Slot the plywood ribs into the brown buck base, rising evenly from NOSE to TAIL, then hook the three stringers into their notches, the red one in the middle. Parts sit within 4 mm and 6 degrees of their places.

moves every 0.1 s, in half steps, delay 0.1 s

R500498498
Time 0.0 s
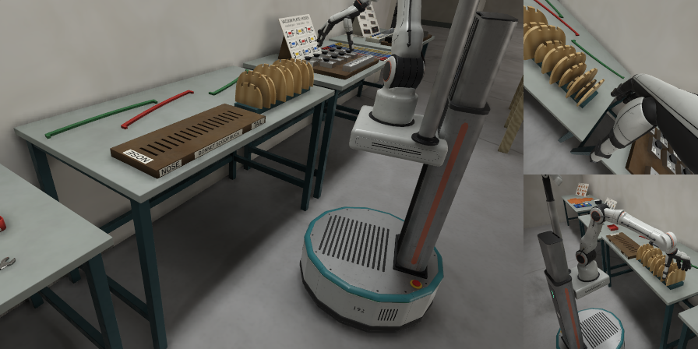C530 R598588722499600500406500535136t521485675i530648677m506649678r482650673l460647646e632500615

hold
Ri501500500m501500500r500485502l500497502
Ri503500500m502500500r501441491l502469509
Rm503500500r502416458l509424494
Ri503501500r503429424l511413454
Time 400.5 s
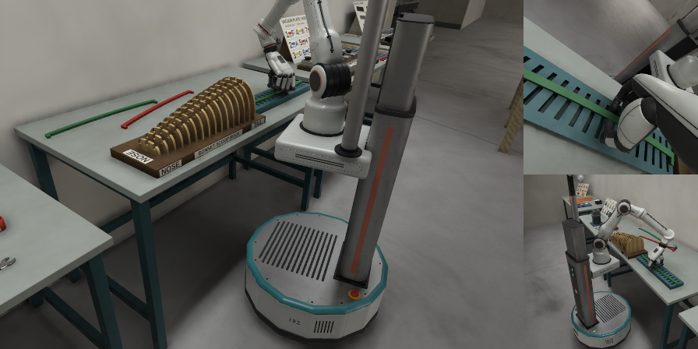C530 R528638673487599507578514439011t524544655i525589656m509562605r486557594l470556585e543514606

Rt500504500i501495500
Ri500495500
Rt500502500i500495500
R502500498t500503500i500495501
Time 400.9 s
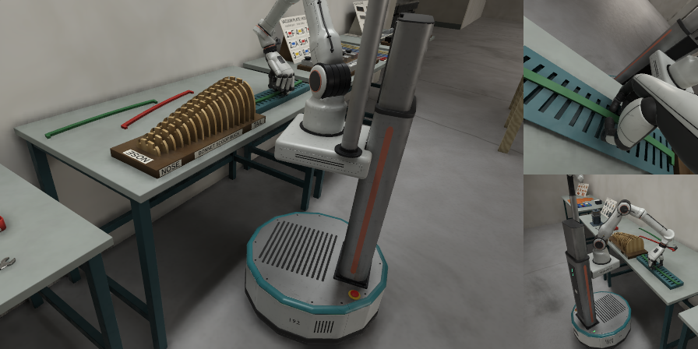C530 R528639673487599507578514439004t525548655i526584656m509562605r486557594l470556585e543514606

Rt500504500i500500501
Rt500502498i500498498m499500499
Rt501503498i501497498m500500497r500500498l500500498
Rt500504498i501495498m500500496r500500496l500501497
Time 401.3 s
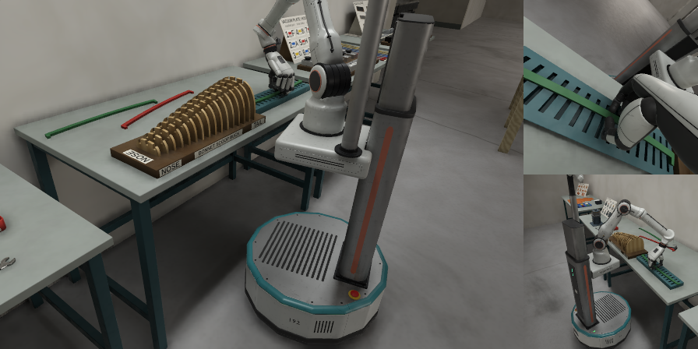C530 R528639673487599507578514439002t524549654i526582656m509562604r486557593l470556584e543514606

Rm500500496l500501497
Rr500501497
hold
R500498500
R500490500
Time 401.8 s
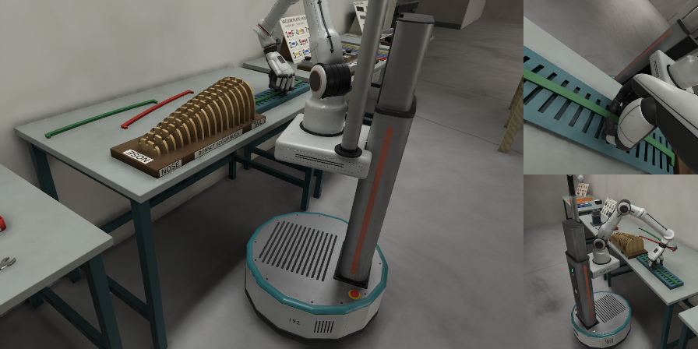C530 R528639673487599507578514439002t524549655i526582657m509562601r486558589l469557581e543514606

R500480498
R500472498t501505498i501495497m500500498r500500499l501500498
R500466498t501506498i501494497r500500498
R502456498
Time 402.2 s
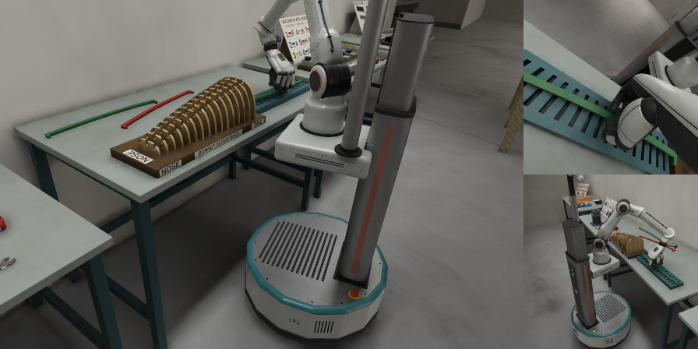C530 R528635673487599507578514440002t524549655i526582657m509562600r486558589l470557581e543513604

R502442500t501507497i501493497m500500498r500501498l500500498
R500426500
R500416498t501509496i501492496m500500498r500501498l500501498
R500406498
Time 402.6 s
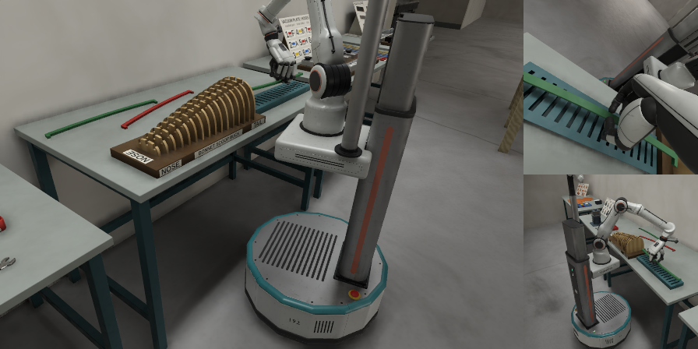C530 R528620673487599507578515440002t524549655i526581657m509562597r486559586l469557578e546508598

R500404498500500498500t501510495i501490495m500500498r500500498
R500412498
R500420500t501512495i502489495m500500498r499501498l501500499
R502436500
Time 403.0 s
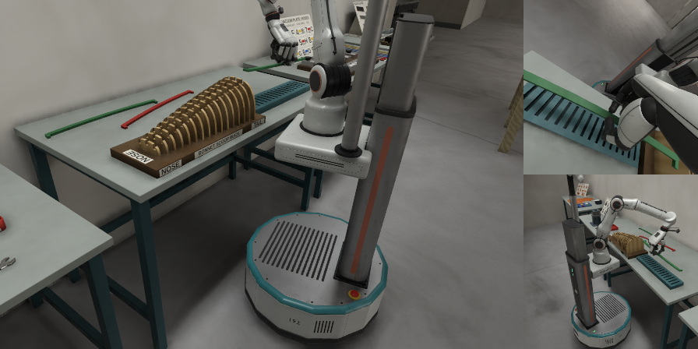C530 R528602673487599507579515440002t524548655i526581657m509562595r486559585l469558577e548506593

R500450500t501513494i502488494m500501498r500501498l500501498
R500474498
R500494498t502514493i503487493m500501498r500501498
hold
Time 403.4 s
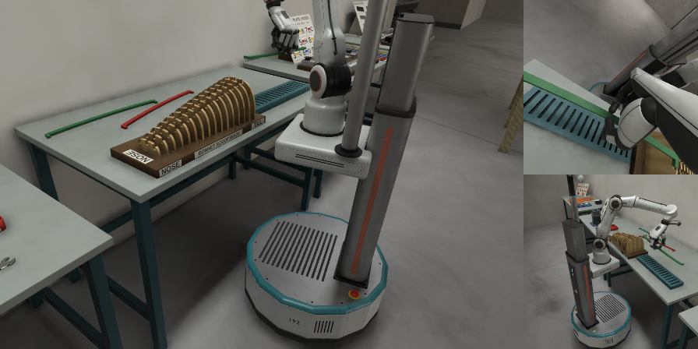C530 R528591673487599507578515440002t524549656i526581657m509563593r486560583l469558575e549505592

Rt502515492i503486492m500500498r499501498l501500499
hold
Rt502517492i502485492m500500498l500501498 B496506500
B488515500
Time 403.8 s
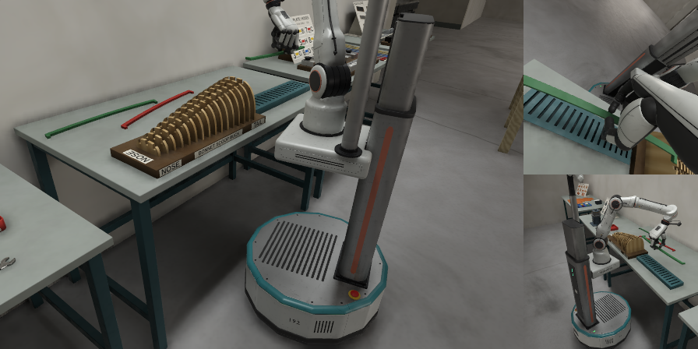C530 R528592673488599507579514440002t525549656i527581657m509563591r485560581l469559574e549505591

B479526500
B472535500
Ri502485491m500500499r500501499 B467542500
B464546500
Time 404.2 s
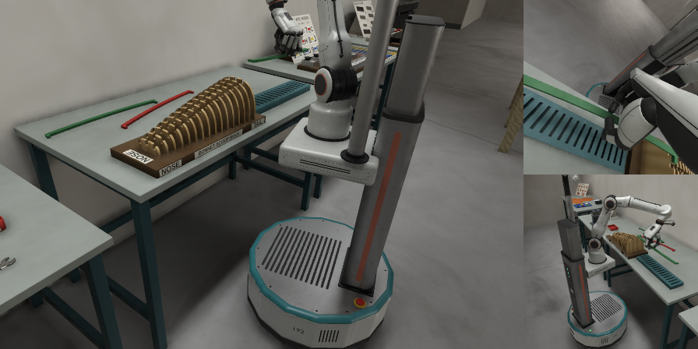C530 R532591660488599507579514440002t524549656i527581658m509564590r485561580l468560573e553505579

B463547500
B464546501
B466543501
B471537500
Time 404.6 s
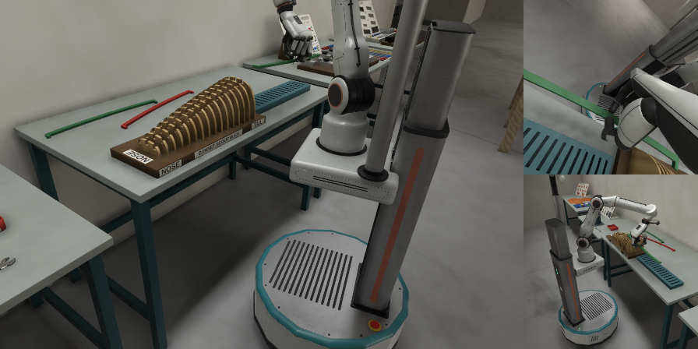C530 R540591635488599507579514440002t525549656i526581657m509564589r485561580l468560573e561505554

B478528500
B486518500
B494507500
hold
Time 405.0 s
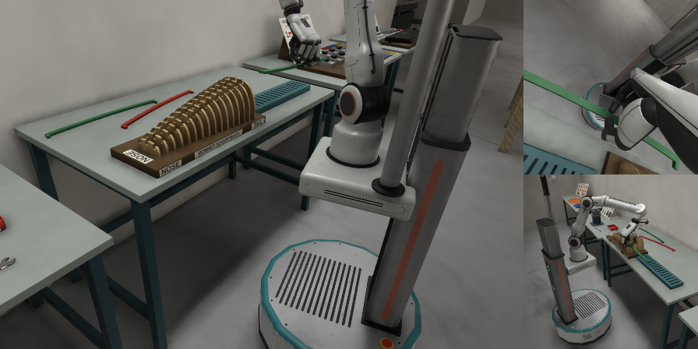C530 R545591619487599508579515440002t525549656i526581657m509564589r485561580l468560573e566505538

hold
hold
hold
R500500498498504502500
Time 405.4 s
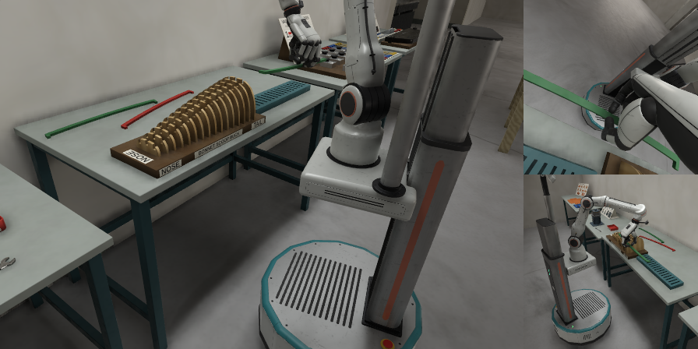C530 R545592619488599507579514440002t525549656i526581657m509564589r485561580l468560573e566505538

R500502498496506504500
R500504500494510506500
R498506500494514508500
R498510500491518511500
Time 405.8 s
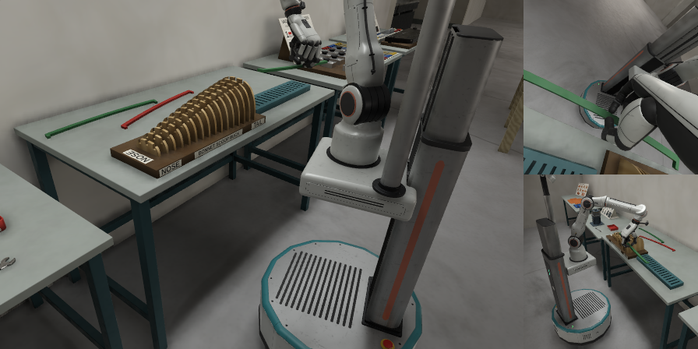C530 R544592619485599505575515436002t525549656i526581657m509564589r485561580l468560573e566506540

R498512498489520511500
R498512500489524513500
R496514502487526517500
R496512502485528519500
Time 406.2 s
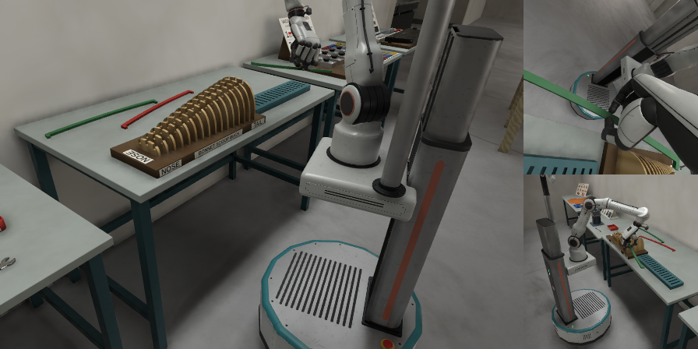C530 R543595619478598500563514424002t525549656i526581657m509564589r485561580l468560573e567508545

R496512502485528517500
R494512504485528517500
R494512504485528519500
R494510504483528519500
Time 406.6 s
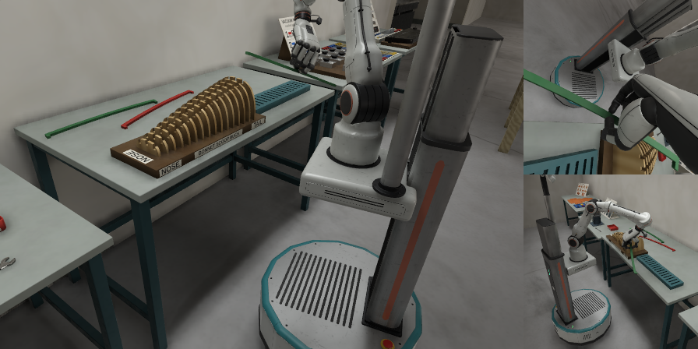C530 R541598620465594495543511410002t525549656i526581657m509564589r485561580l468560573e569512552

R494508504483528517500
R494508506483528517500
R496510504483528519500
R496510504483528519500
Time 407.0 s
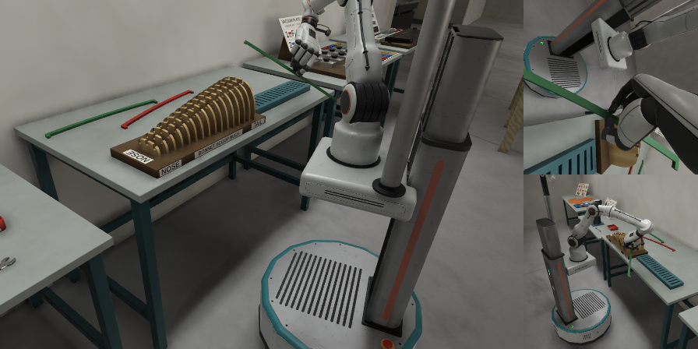C530 R539600622452587491521502402002t525549656i526581657m509564589r485561580l468560573e573516559

R496510504483526517500
R498510506481526517500
R500508506481526517500
R500508504481526517500
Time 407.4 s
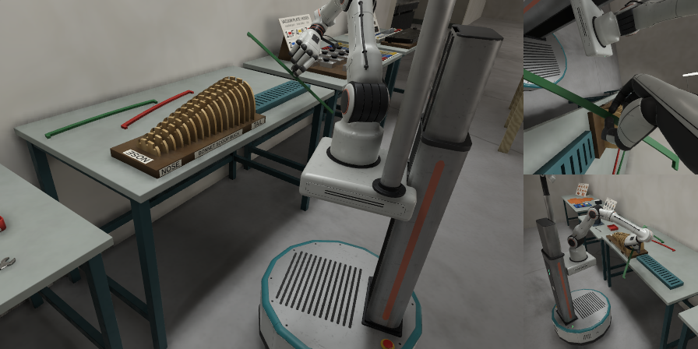C530 R537602624438578490499487401002t525549656i526581657m509564589r485561580l468560573e579521566

R498510504481526517500
R500510506481526517500
R500510508481526517500
R500510506479524517500
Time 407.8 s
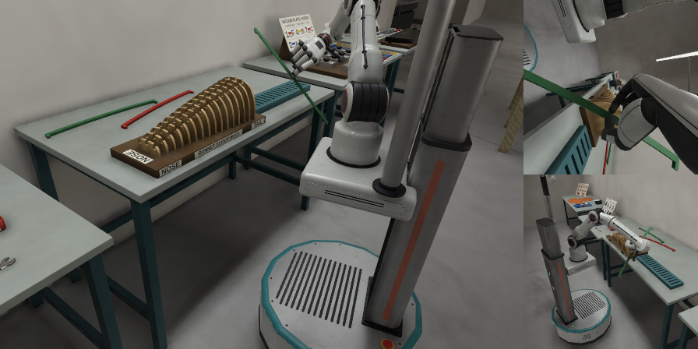C530 R536604626427568492482470406002t525549656i526581657m509564589r485561580l468560573e583525569

R500508506479524517500
R500508508479524517500
R503508510479524517500
R501508510479526517500
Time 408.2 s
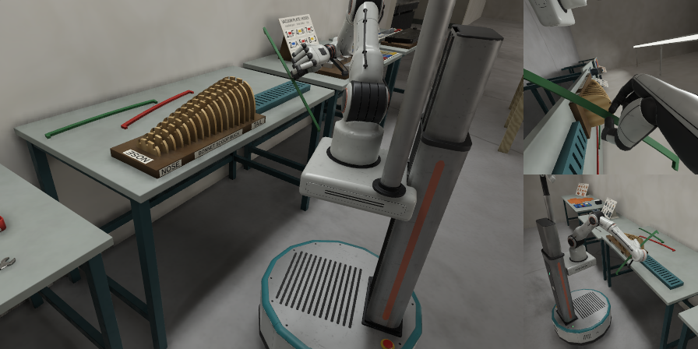C530 R536605628418557495471451418002t525549656i526581657m509564589r485561580l468560573e588529573

R499506512479526517500
R499506512479524517500
R499506514481524517500
R499506514481524519500
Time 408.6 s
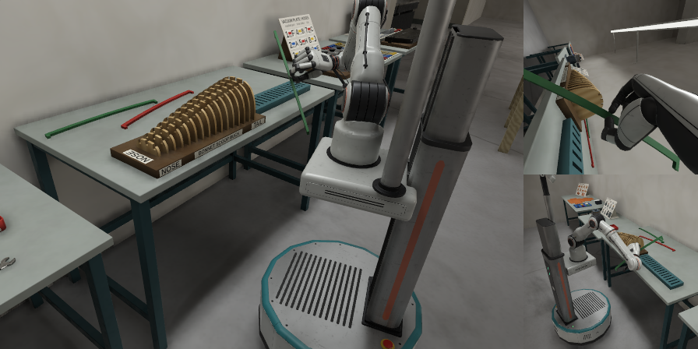C530 R535606631412548501464436432002t525549656i526581657m509564589r485561580l468560573e591532575

R497504514479524519500
R495504518479524517500
R495504518479524517500
R493502518479524519500
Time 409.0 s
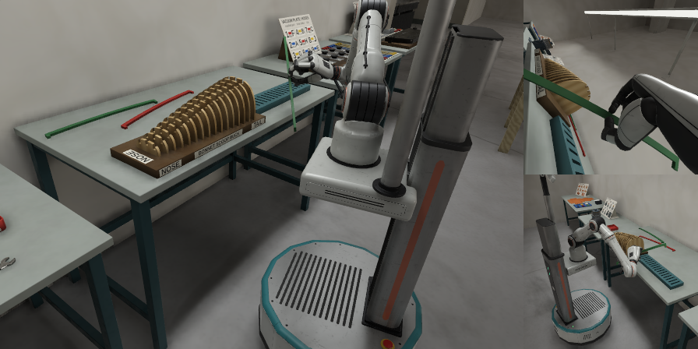C530 R534607637407535512464419453002t525549656i526581657m509564589r485561580l468560573e594536577

R493502520479524519500
R491504521477524517500
R491502521477522517500
R491502523477522517500
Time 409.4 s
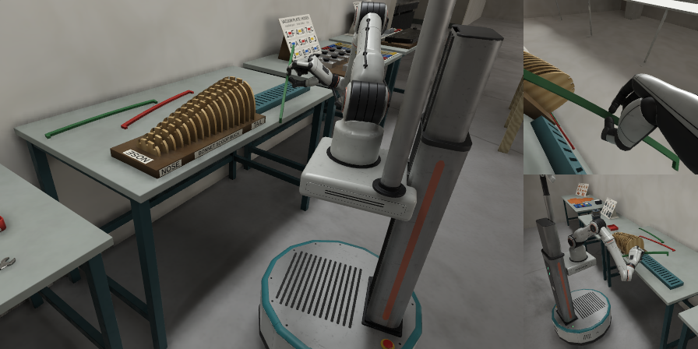C530 R533607642406526521469409472002t525549656i526581657m509564589r485561580l468560573e594538579

R491504523477524517500
R493506520479524517500
R495506520479522517500
R495510518481518513500
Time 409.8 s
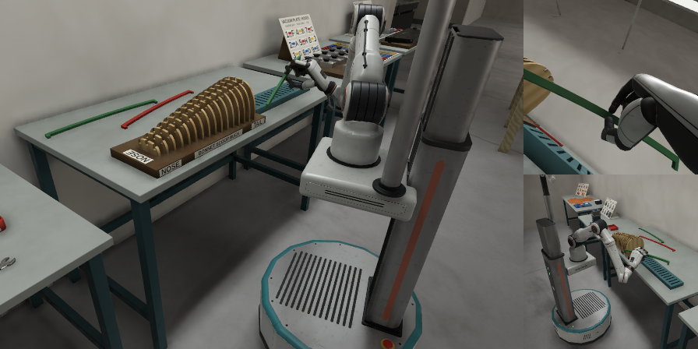C530 R532608648407518533479402494002t525549656i526581657m509564589r485561580l468560573e592540580

R495516514485516511500
R497526510488514509500
R498534508490510507500
R498536502
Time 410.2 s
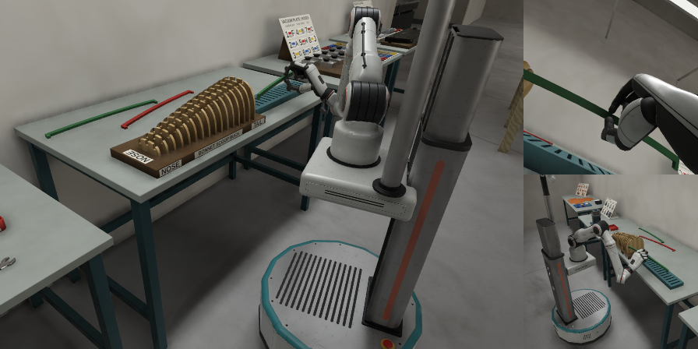C530 R532612652410514542488401508002t525549656i526581657m509564589r485561580l468560573e590543582

R498534498
R498528498
R500522498
R500520498
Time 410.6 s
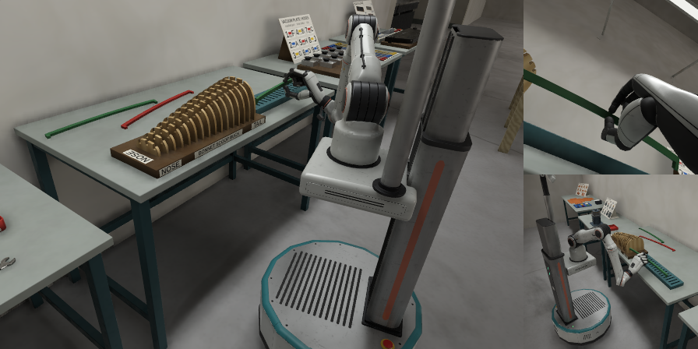C530 R531620653411514543490401511002t525549656i526581657m509564589r485561580l468560573e590549586

R500516498
hold
R500502498
hold
